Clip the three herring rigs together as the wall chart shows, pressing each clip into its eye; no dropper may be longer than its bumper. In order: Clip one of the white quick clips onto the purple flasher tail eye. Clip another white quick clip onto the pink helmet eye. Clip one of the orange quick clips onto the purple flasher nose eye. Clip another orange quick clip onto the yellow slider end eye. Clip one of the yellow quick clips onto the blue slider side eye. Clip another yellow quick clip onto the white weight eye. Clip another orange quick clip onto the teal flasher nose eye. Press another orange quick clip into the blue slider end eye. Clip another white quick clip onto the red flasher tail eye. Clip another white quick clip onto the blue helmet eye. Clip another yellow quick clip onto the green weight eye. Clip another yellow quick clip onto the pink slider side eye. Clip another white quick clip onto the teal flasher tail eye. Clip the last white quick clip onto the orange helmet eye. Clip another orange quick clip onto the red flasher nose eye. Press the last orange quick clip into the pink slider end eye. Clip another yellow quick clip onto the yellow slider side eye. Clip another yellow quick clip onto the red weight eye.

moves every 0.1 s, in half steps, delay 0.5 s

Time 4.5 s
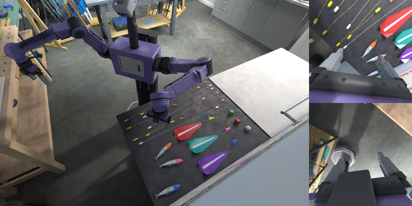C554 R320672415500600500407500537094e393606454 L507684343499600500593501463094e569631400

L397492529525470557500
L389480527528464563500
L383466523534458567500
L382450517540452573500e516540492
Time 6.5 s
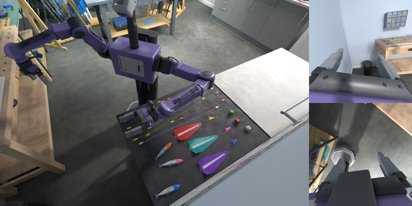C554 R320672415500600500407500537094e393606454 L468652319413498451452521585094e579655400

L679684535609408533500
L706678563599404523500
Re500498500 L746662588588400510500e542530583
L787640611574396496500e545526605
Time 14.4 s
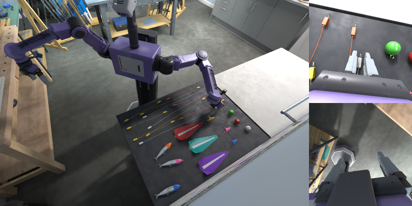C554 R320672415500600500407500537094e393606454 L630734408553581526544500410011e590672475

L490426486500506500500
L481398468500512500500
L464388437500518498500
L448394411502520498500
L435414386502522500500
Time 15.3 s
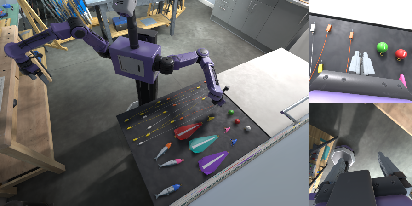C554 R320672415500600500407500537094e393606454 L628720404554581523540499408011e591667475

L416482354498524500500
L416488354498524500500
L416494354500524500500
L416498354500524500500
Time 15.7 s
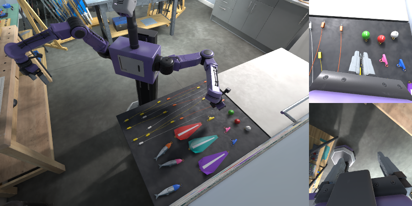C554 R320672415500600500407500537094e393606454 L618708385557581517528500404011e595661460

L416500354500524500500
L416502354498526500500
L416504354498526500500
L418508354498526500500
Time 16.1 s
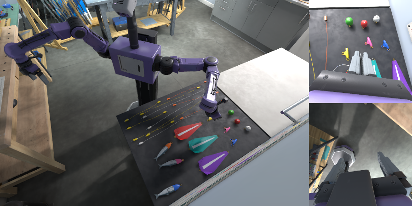C554 R320672415500600500407500537094e393606454 L605705363558581509516500401011e596661438

L418512354498524500500e417530386
L420524356498524500500e409532394
L420536360498524500500e399538399
L423556366498526498500
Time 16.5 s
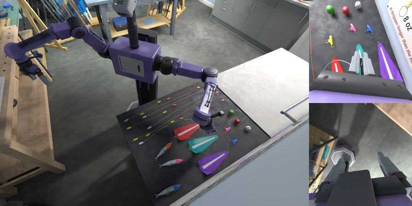C554 R320672415500600500407500537094e393606454 L592705340559581503504501400011e591665416

L431576378498526498500
L446594405496524498500
L464604435496520500500
L481592464496514500500
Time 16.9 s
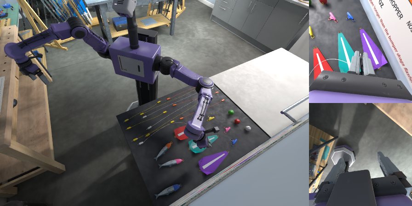C554 R320672415500600500407500537094e393606454 L579707317558581495491501400011e578669398

L494570482
L500540494
L502520498
hold
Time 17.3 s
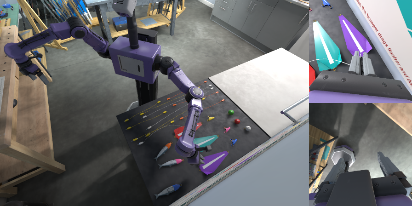C554 R319672415500600500407500537094e393606454 L568717298558581488478501402011e562675384

hold
hold
hold
hold
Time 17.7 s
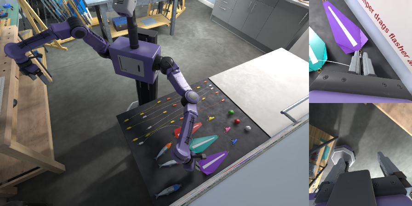C554 R320672415500600500407500537094e393606454 L566729293557581484473500404011e557681383

L506502500
L512508500
L514516500
L512522500
L508526500
L506526498
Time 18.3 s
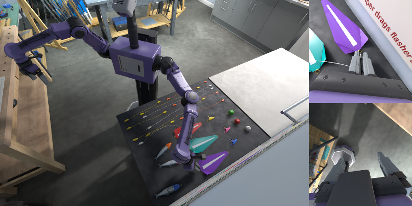C554 R320672415500600500407500537094e393606454 L566730293557581483472500404011e558681383

L506526496
L508532496
L510538496
L512542494
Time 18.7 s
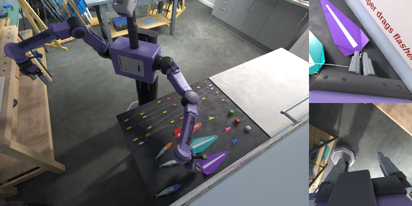C554 R320672415500600500407500537094e393606454 L568732293557581484473500404011e558682383

hold
hold
hold
hold
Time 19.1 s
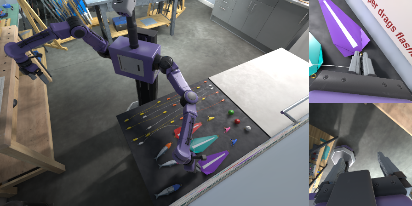C554 R319672416500600499407500537094e393606454 L568734293557580483472499404011e557683383

hold
hold
L506512498
L502492502
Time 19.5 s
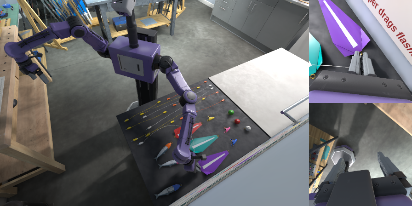C554 R319672417500600499407501537094e393606454 L568734293557580482472498404011e556683383

L500490502504500502500
L500490502502500502510
L498490504502500500507
L494486504500504500500
L488460506500516502500
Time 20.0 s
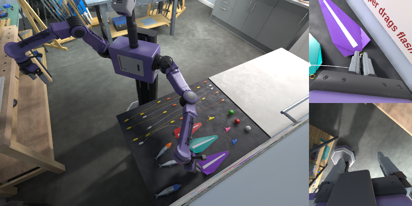C554 R319672416500600499407500537094e393606454 L568734293557580483472499404011e556683383

L476432511502534504516
L441418531504564508500e585474550
L405424552506590508500
L372444571508608510500
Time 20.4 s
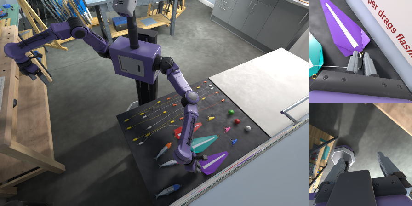C554 R320672415500600500407500537094e393606454 L568733294557581484472500404018e558682383

L354464578510616508500
L346484582514620508500
L342494584514622506500
L342500584516622504500
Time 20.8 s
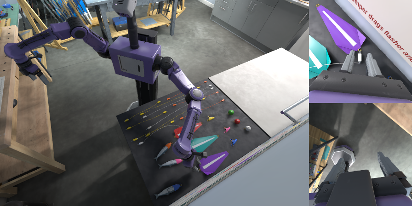C554 R320672415500600500407500537094e393606454 L563724295550582474453500412034e565679387

L342500584516622504500
L342500584516622500500e500506502
L342500582516622500500e488512488
L342504582514622496500e473520471
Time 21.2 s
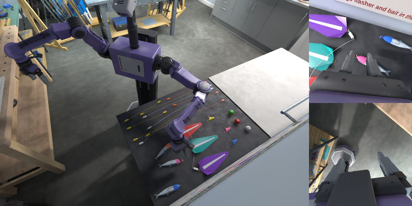C554 R320672415500600500407500537094e393606454 L541718307524586454411501454034e578675398

L346510580514620496500
L360524574512612494500
L380538563510600494500
L417548544506576494500
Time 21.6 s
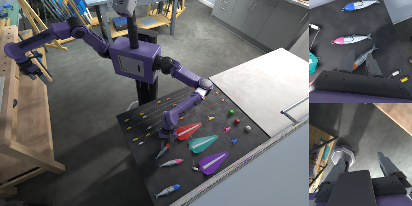C554 R320672415500600500407500537094e393606454 L517718319494590456402501517034e581673401

L453546525504552496500
L480532509
L494518504
hold
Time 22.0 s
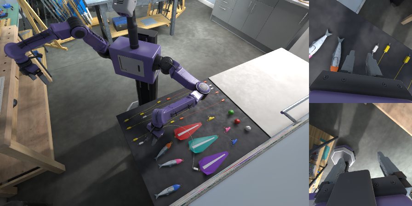C554 R320672415500600500407500537094e393606454 L494720331474593474430501572034e576676396

hold
hold
hold
L482508494500500500489
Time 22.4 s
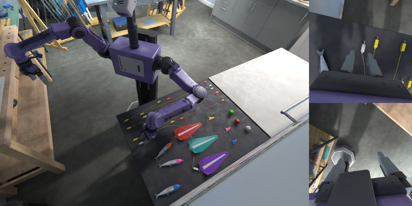C554 R320672415500600500407500537094e393606454 L486727335470594484453500588034e571679392

L462518489
L446530485
L442536485
L458536487498500502500e468528485
L476530491
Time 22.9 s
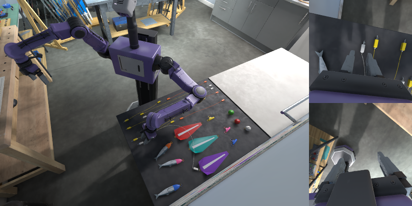C554 R320672415500600500407500537094e393606454 L486727335470594485454500589034e571679392

L490520498
L498510498498500500477
L498504500500500500500
hold
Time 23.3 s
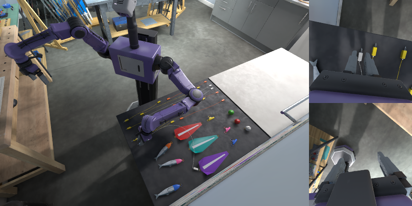C554 R319672415500600500407500537094e393606454 L478732333470594485454500589023e566682388

hold
L500498500
L500482500
L502460500
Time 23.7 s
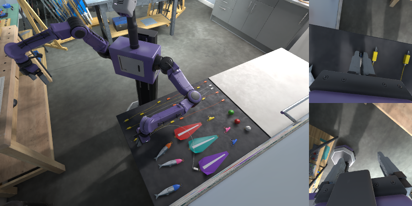C554 R320672415500600500407500537094e393606454 L476735332469594484454500589010e563685387

L512420496
L528388493500502500500
L560372482
L593378472
L625400461500502500500e551460533
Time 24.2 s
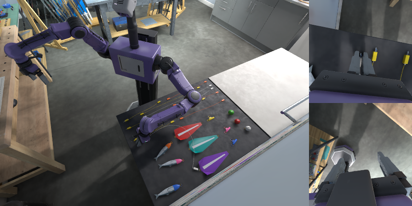C554 R320672415500600500407500537094e393606454 L476734332469594484454500589011e563685387

L647424456
L659452452500502500500
L665472450
L667488448500502500500
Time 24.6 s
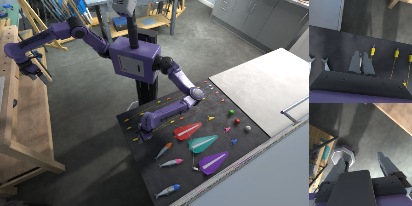C554 R319672415500600500407500537094e393606454 L481718331469594484455500589011e565679387

L669502448
L669516448500502498500
L667534450500502498500
L655560454
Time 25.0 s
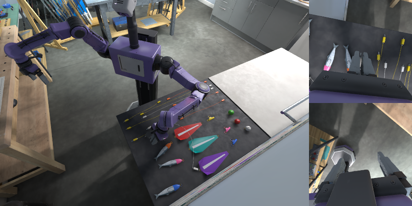C554 R320672415500600500407500537094e393606454 L503706324469594484456500590011e574673393

L639584457500502500500
L605606469e498524502
L571614480
L538602489
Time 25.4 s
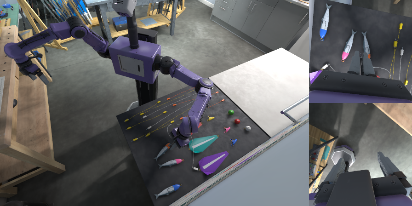C554 R320672415500600500407500537094e393606454 L529706316469594485457500590011e580669399

L516576494
L506544498
L500522500
hold
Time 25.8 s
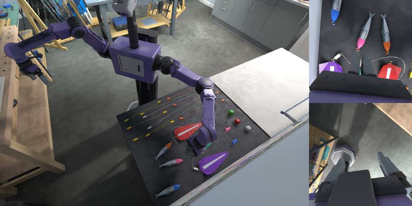C554 R320672415500600500407500537094e393606454 L550719310468594486458499591011e581670400

hold
hold
hold
L492500500
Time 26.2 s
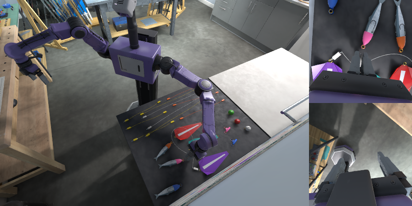C554 R320672415500600500407500537094e393606454 L553730309468594485458500591011e580674400

L486502500
L478506497
L474508497
L478514497
L484520500
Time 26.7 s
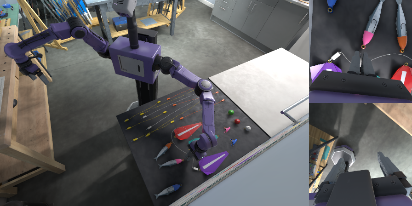C554 R320672415500600500407500537094e393606454 L553731309468594485458500591011e580674400

L490524500
L496526498
L500526498
L500534498
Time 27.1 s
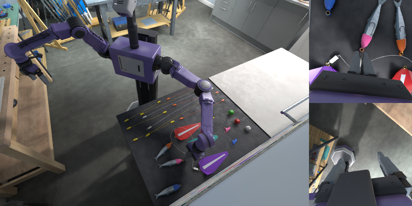C554 R320672415500600500407500537094e393606454 L550732308468594485458500591011e580674399

L500540498
L500542496
L500544496502502498500
hold
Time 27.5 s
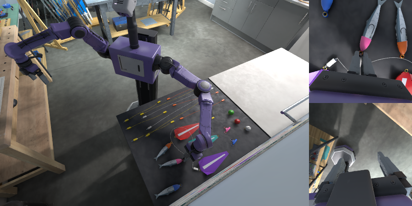C554 R319672415500600500407500537094e393606454 L549734308468594485458500591011e579675399

hold
hold
L500540496504500498500
hold
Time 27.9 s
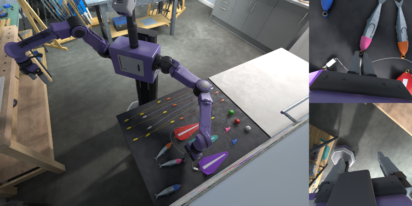C554 R319672416500600499407500537094e393606454 L549735308468593484457501590011e579675399

hold
L500514498
L500494500
L500490500
L500490500502500500510
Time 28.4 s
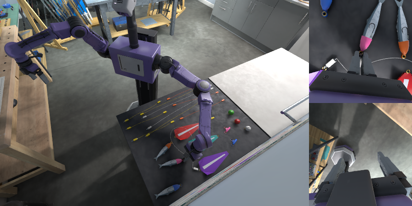C554 R319672416500600499407500537094e393606454 L549735308468593484458502591011e579676399

L498492502500500500507
hold
hold
L498496502
L490468510
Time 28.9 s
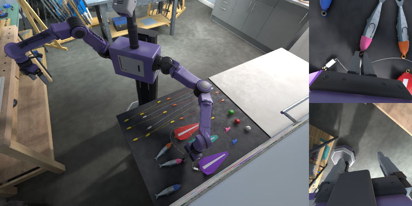C554 R320672415500600500407500537094e393606454 L549735308469594485458500591011e579675399

L473436523500502502516
L441428551498504502500
L410444578498506504500
L394470593
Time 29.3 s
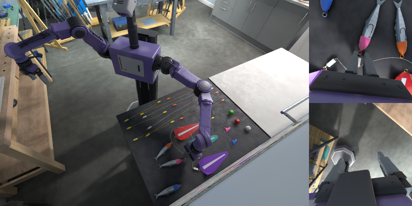C554 R319672415500600500407500537094e393606454 L548734308469594485458501591018e579675399

L396488591500506504500
L418502572
L445508549
L469510527
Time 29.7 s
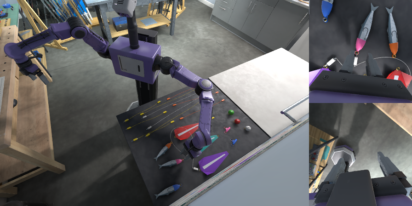C554 R320672415500600500407500537094e393606454 L546729310469594485458500591034e581672401

hold
hold
hold
hold
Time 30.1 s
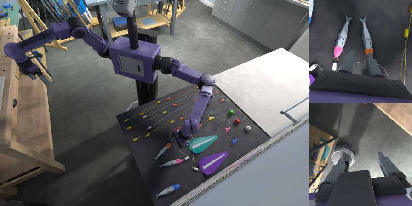C554 R320672415500600500407500537094e393606454 L530723324467593485461501592034e586669407

B500500501
B500500509
B500500523
R502500498 L502500500 B500500540
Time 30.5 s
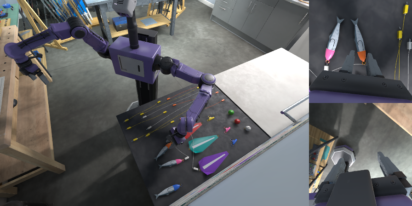C554 R320672415500600500407500537094e393606454 L526724328466593485461501592034e586669408

L504500500 B500500555
R504498496 L506500500 B500500566
B500500572
R502500498 L502500502 B500500573
B500500570
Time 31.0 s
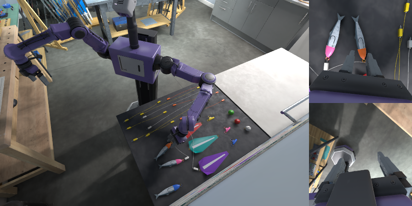C554 R321672411500600500406500534094e394606452 L530724329467593485459501591034e588669411

R500500500 B500500563
B500500553
R498500502 B500500538
B500500521
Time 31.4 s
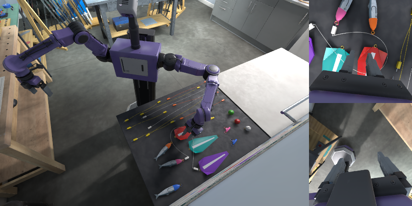C554 R337672385500600500402500517094e401606439 L557724342470593479444500583034e600669433

R494500504 L496498498
L494498496
hold
hold
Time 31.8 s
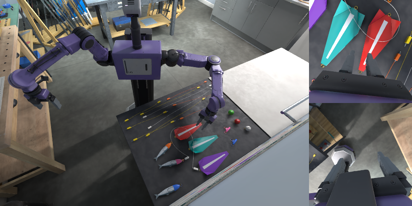C554 R358672361500600500400500499094e411606426 L582725359474593474429500571034e607669457

hold
hold
hold
hold
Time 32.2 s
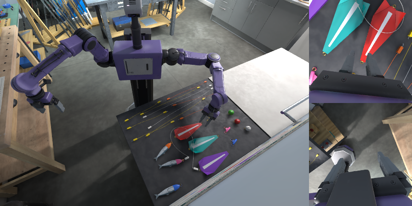C554 R362672357500600500400500495094e413606424 L586724364475593473427500568034e608669462

L494484504498502502500
L484472512498506504500
L455462533492518508500
L421466554488530514500
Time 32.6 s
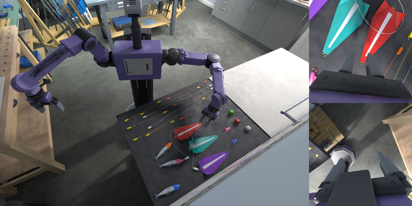C554 R362672358500600500400500495094e413606424 L586724363475593473427500568034e608669462

L390478575484540520500
L376494587483544524500
L380516585485542524500
L396532573487538524500
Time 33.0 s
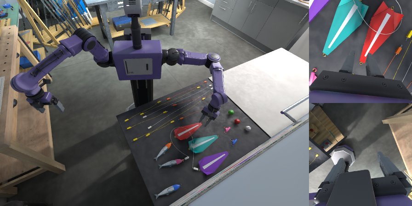C554 R362672358500600500400500495094e413606424 L585723363474593472427500569034e608668462

L427542550492528518500
L459542529496520514500
L482530512
L494518504
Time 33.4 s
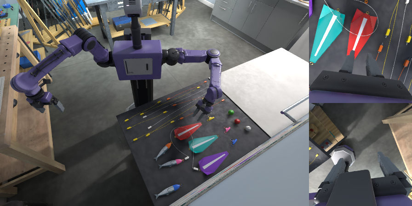C554 R362672358500600500400500495094e413606424 L571719373462588471441501581034e608665471

L498508502
hold
hold
hold
